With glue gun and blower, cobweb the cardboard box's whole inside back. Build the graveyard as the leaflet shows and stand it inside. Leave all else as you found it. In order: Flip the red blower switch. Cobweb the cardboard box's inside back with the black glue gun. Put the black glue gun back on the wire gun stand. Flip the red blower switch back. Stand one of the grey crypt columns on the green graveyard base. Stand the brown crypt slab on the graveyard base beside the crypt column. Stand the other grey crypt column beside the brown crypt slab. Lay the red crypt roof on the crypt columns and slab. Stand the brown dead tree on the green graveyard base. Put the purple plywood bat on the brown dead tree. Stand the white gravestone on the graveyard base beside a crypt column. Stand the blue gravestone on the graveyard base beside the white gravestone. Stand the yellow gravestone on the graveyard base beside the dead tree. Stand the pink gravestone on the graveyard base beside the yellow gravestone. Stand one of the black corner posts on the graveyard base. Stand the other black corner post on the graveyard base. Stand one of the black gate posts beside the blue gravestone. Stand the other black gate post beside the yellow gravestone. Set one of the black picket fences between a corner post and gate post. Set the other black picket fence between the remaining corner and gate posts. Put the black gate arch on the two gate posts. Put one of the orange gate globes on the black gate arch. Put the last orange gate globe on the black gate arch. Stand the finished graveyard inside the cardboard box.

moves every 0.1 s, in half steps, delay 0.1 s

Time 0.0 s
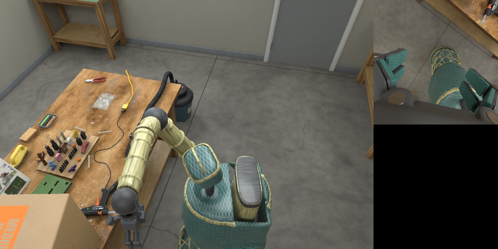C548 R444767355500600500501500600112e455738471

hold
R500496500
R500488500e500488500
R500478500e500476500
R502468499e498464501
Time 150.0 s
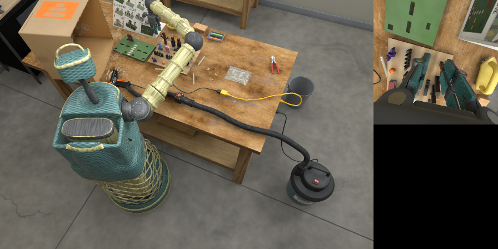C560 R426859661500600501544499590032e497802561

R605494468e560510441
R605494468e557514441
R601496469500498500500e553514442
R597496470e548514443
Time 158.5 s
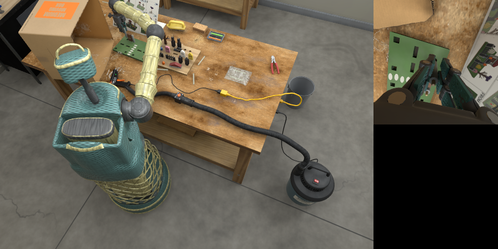C560 R351876686500600500548500588014e431810596

hold
hold
hold
hold
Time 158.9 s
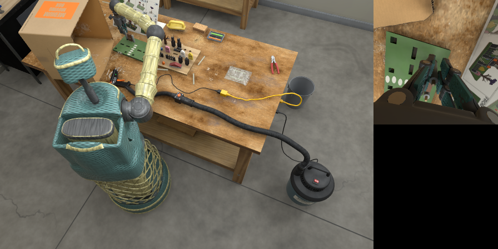C560 R351877686500600500548500588014e431810596

R500500500
R500504500
R501508501
R501510501
R500510500
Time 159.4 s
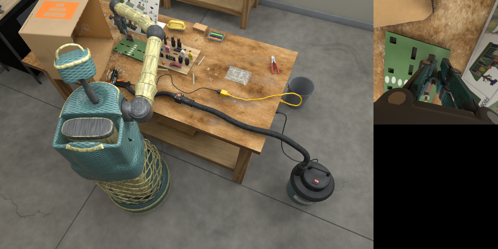C560 R351878686500600500548500588014e431810596

R499512499
R499512499
R500512500
R500512500
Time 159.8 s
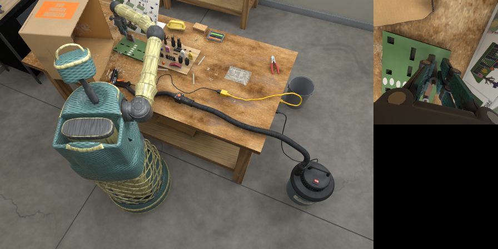C560 R351881686500600500548500588014e431811596

R500512500
R500510500
R500506500
hold
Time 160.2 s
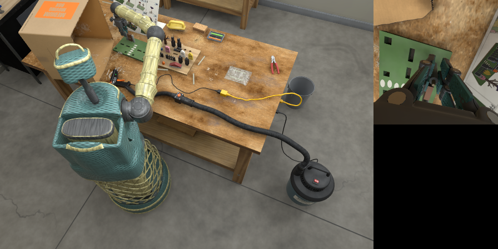C560 R351883686500600500548500588014e431812597

hold
hold
hold
R501500499
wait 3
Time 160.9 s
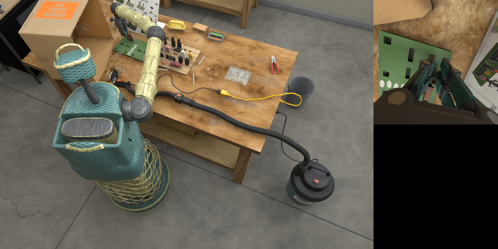C560 R351883686500600500548500588014e431812596

R500502500500500500516
hold
hold
hold
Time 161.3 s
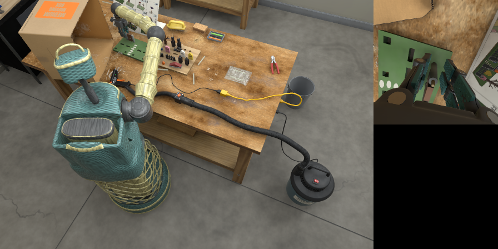C560 R351884686500600500548500588030e431813596

hold
hold
R500494500
R500484500
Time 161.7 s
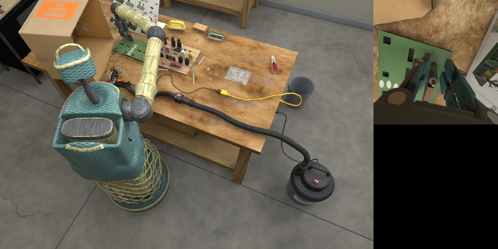C560 R351883686500600500548500588030e431812596

R499466499e497488500
R499446499e496480498
R506436495e507474493
R519436485
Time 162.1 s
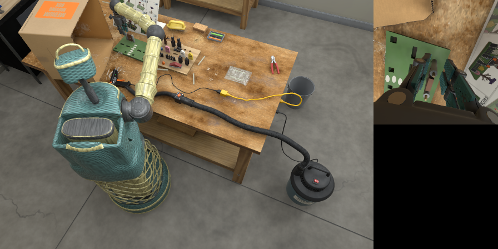C560 R352873685500600500548500588030e432808595

R537450469500498500500
R556472455499496499500
R574488442497494500503e598484469
R583500434499494501500e611492462
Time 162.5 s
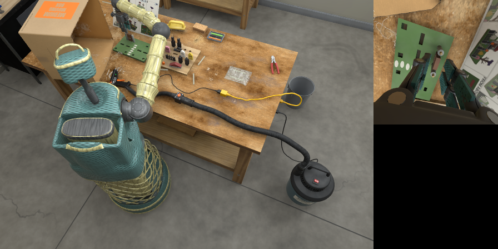C560 R361866678501600500546499589030e441802592

R587504430499494501503e613492455
R589504428500492500500e607494452
R588504427499492499500e603496448
R589506426497494500500e601502445
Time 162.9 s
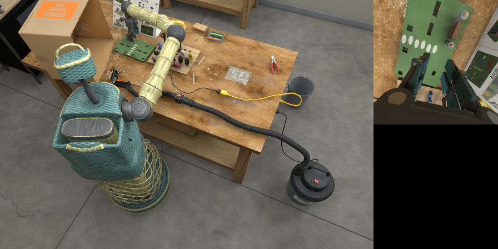C560 R382867661500600501540499591034e471800580

R589506428497494500504e597502440
R589506428497494500500e593504436
R589506428497494500500e590506433
R589506428497492500500e587510430
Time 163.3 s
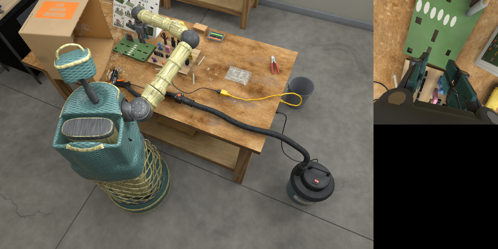C560 R401868646500600501536499593038e491801566

R589506428499492499503e583510425
R589506428499494499500e582516421
R589504428497494500500e580522418
R588506427497494500500e574522415
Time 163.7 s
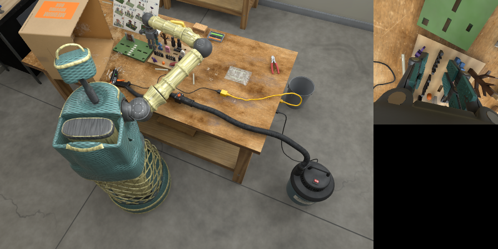C560 R418869633500600501532499595041e505803554

R585506430499494499500e568524415
R580506436499494499500
R573506443497496500503
R562504450
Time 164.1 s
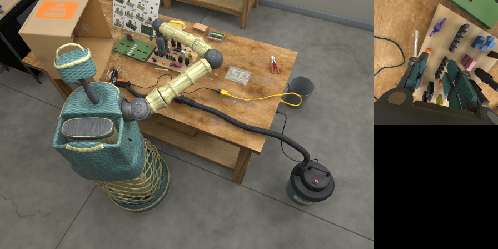C560 R438871617500600500528500596045e523809531

R552504456
R545506463
R534512472
R522520483e514522477
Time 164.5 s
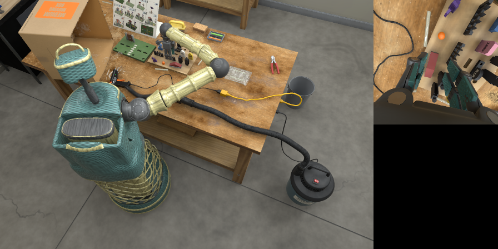C560 R448872610500600500528500596044e528812522

R510530491
R503538495
R500534497
R500524500
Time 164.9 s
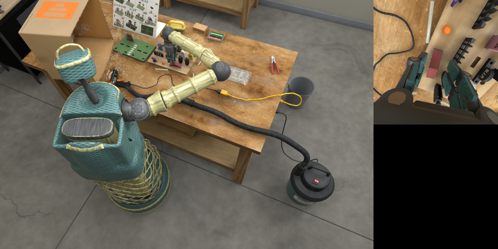C560 R450880608500600500528500596044e530817519

R500514500
hold
hold
hold
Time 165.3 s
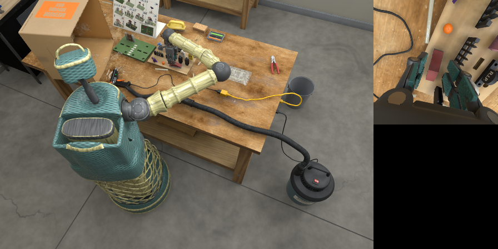C560 R450882608500600500528500596044e530817519

hold
R499502499501494499500
R502506496501488499500
R504518496500484500500
R504528496500484500500
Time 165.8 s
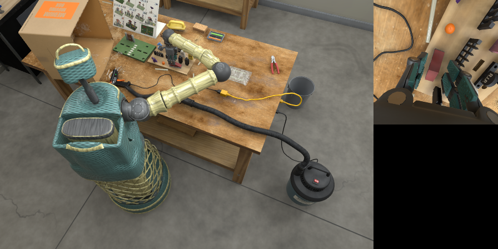C560 R451883607501600500520500598044e531818518

R503538497500490500500
R499542499
R499534499e503514500
R499522499e501516501
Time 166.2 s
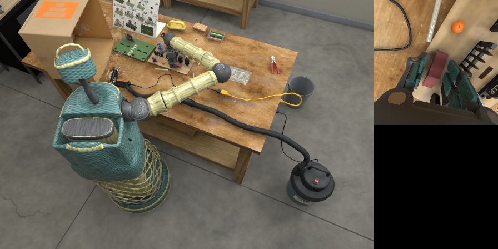C560 R451892607501600500516500599044e531820518

R499512499e503506497
Re501502499
hold
R499498499500500500472
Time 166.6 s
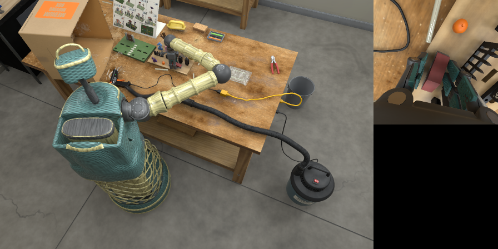C560 R451893607500600500516500599044e531821518

hold
hold
R499500501
hold
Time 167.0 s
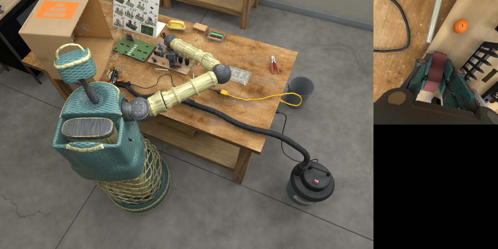C560 R451893607500600500516500599025e531821518

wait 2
R499490499
R499476499
R499456501
R499436501
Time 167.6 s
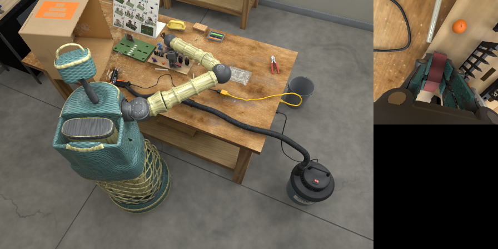C560 R451890607500600500516500599025e531820518

R497422500
R496416501
R485424511e491476514
R472438523500504500500
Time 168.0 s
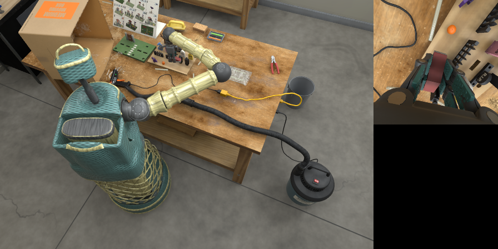C560 R451875607500600501516499599025e531816517

R452460540500506500500
R435476553500508500500
R422488562500510500500e447466585
R416496568500510500500e441472590
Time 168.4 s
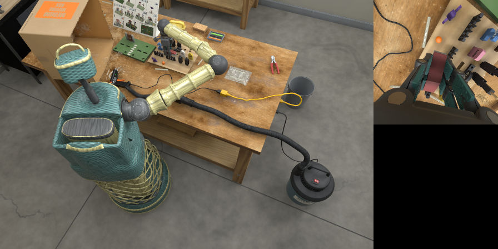C560 R439866616500600500521500598025e522807532

R411498569500510500500e437474589
R411498569503510500500e432476585
R413498570503510500500e430480581
R413498570501510501500e426482580
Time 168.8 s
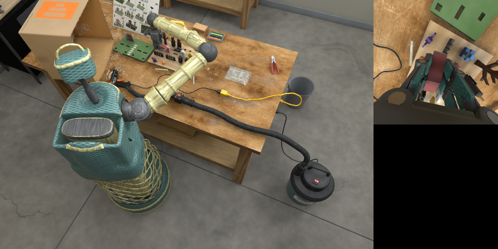C560 R423865629501600500527500596025e510803547

R414500569501512501500e424488577
R414498569503512500500e420490572
R413498570503510500500e417492569
R413498570503510500500e414494566
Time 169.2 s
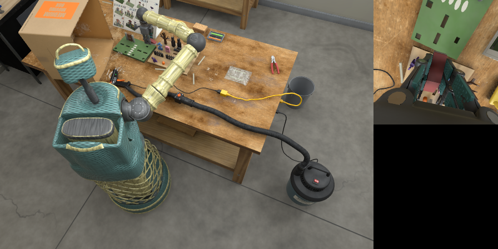C560 R402865646500600500536500593025e489799568

R414498572500512500500e410494562
R415498570500512500500e408498559
R417500569503510500500e408500553
R420500566503508500500e409506549
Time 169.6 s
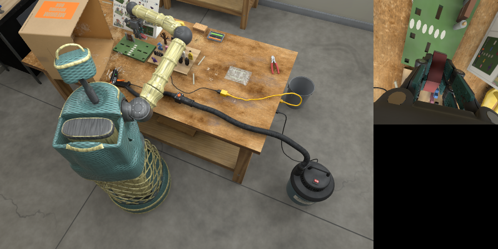C560 R386864659500600499543501590025e473799578

R426498561503506500500e413508543
R432500556503506500500e417508537
R441498548e428508530
R451498541
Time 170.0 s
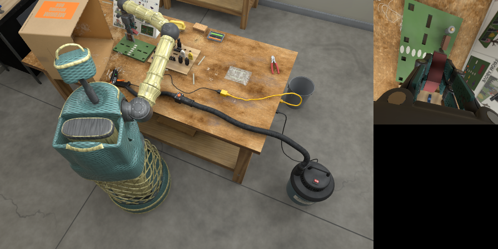C560 R367864674500600500548500588025e450801589

R463502533
R472510525
R481518517
R488522511
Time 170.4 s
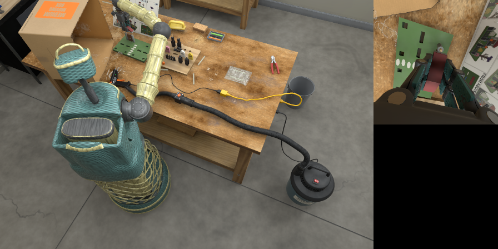C560 R360865680500600500548500588025e442802592

R496518504
R500514500
hold
R500502500
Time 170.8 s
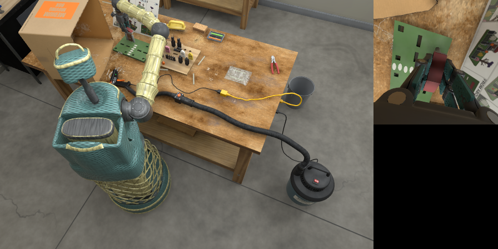C560 R358869681500600501548499588025e440803593

hold
hold
hold
R500504500
R500510500e503514503
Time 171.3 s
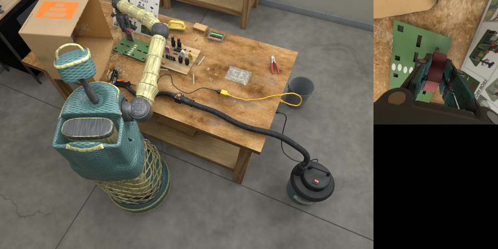C560 R358869682500600501548499588025e440804593

R500512500e503514503
R500512500
R500508500
R499510499
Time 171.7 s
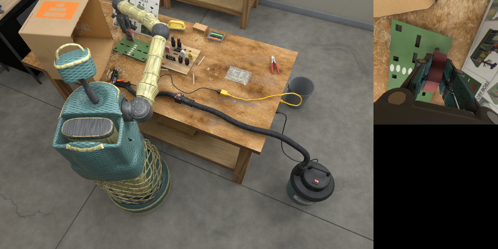C560 R359872682500600500548500588025e440806593

R500510500
R500510500
R500508500
hold
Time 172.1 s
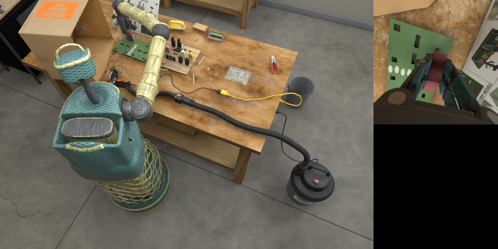C560 R359874682500600500548500588025e440807593

R499502499
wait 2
R500502500
hold
R500502500500500500515
hold
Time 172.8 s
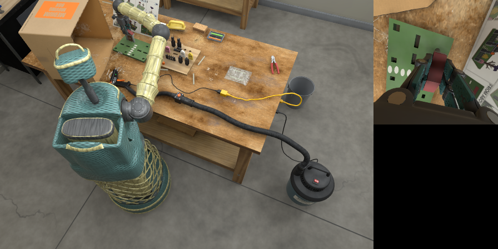C560 R358875682500600501548499588025e440807593

hold
hold
hold
hold
R500494500
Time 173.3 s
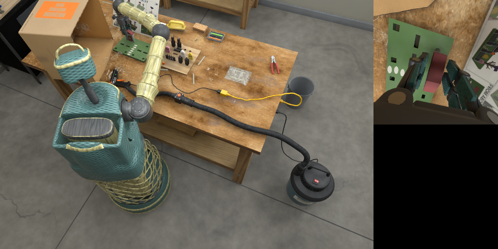C560 R359875682500600501548499588040e440807593

R500486500
R499470499
R499454499e497484497
R509444498
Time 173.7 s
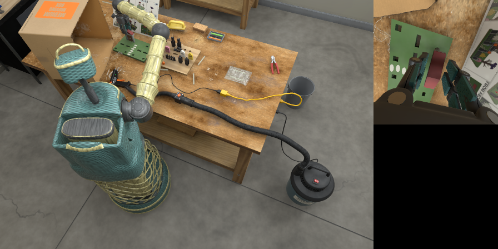C560 R358869682500600501548499588040e440804593

R523444496
R544450493499498501497
R566464487e555486480
R584480483500498500496e572494476
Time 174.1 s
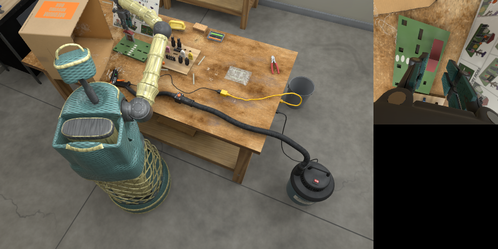C560 R365859680500600500547500588037e444800590

R597490483e580492469
R603494480499498499500e581494465
R602494479e580500463
R602494479500498500497e579502462
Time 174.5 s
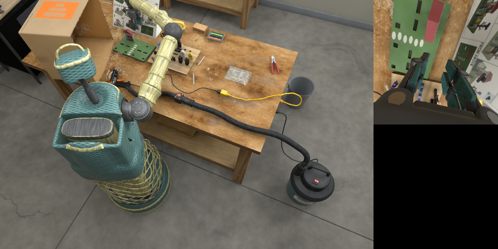C560 R386857677500600501546499589036e461798584

R604494482500496500500e576502459
R606492480e572502460
R603494480499498499500e567504458
R597496480499498499497e562508461
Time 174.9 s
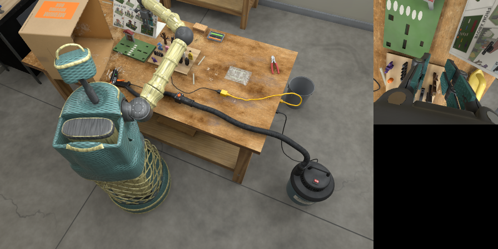C560 R412856672500600501544499590033e481799573

R592500482
R577506484500498500500
R554512489
R532512493
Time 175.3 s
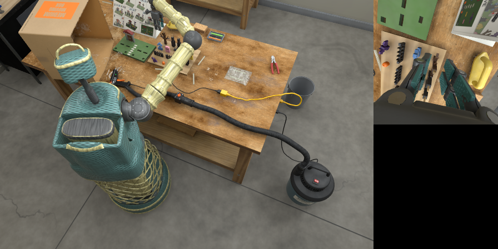C560 R429857669500600501543499590030e492800566

R514512498
R501508499
hold
R497500500
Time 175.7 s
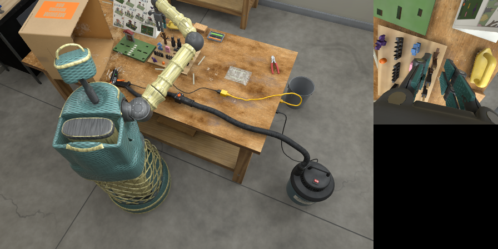C560 R431859669500600501543499590030e493801565

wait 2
R500504500
R500512500e503512503
R500524500e503514503
R500534500e503514503
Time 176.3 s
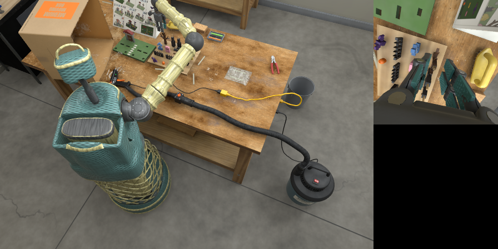C560 R431861669500600501543499590030e493802565

R500538500e501518507
R499540499e504520504
R499540499500500500500
R499536499
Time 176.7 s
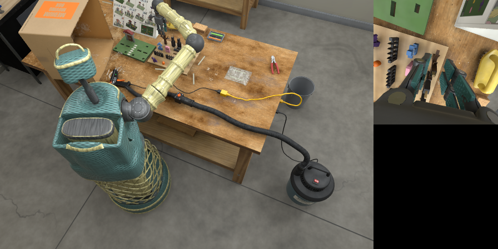C560 R431869669500600501543499590030e494806566

R500526500
R500516500
hold
R499500499
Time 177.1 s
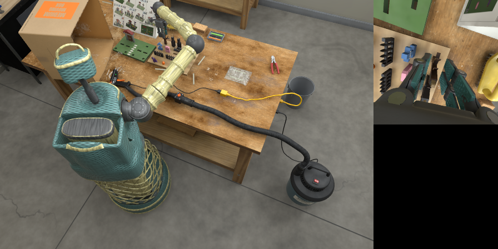C560 R431875669500600500543500590030e494807566

R497498500500500500476
hold
hold
hold
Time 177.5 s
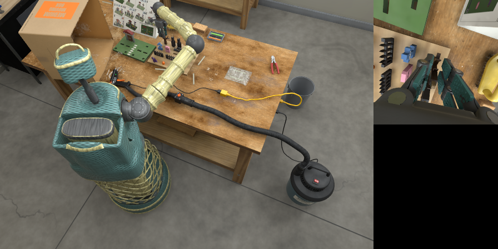C560 R431875669500600500543500590011e494807566

hold
hold
R500488500
R500476500
R499456499e499490499
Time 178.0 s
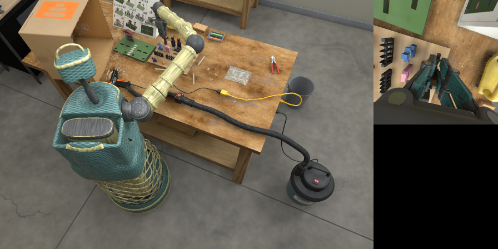C560 R431873669500600500543500590010e494806566

R499440499
R499426499
R497418500
R494412500e487468498
